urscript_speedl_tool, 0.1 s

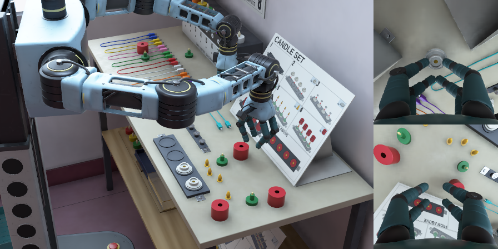R 196 905 1276, 0 100 0, -73 0 68, 25, tips 19 -21 131, 19 21 131, -19 21 131, -19 -21 131. L 137 968 1672, 1 100 0, -28 0 -96, 23, tips 19 19 130, 19 -19 131, -19 -8 127, -19 8 127. Base. Camera 1015, 0 56 83, 100 0 0

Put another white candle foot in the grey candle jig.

speedl(in_tool([0.000, 0.000, 0.000, 0.00, 0.00, 0.00]), a=5) # right
rq_move(196) # right
set_thumb([0.000, 0.000, 0.000]) # right
set_index([0.000, 0.000, 0.000]) # right
set_middle([0.000, 0.000, 0.000]) # right
set_ring([0.000, 0.000, 0.000]) # right
speedl(in_tool([-0.017, 0.091, -0.142, 0.00, 0.00, 0.00]), a=5) # left
rq_move(237) # left
set_thumb([0.000, 0.000, 0.000]) # left
set_index([0.000, 0.000, 0.000]) # left
set_middle([0.000, 0.000, 0.000]) # left
set_ring([0.000, 0.000, 0.000]) # left
set_base([0.000, 0.000, 0.00])
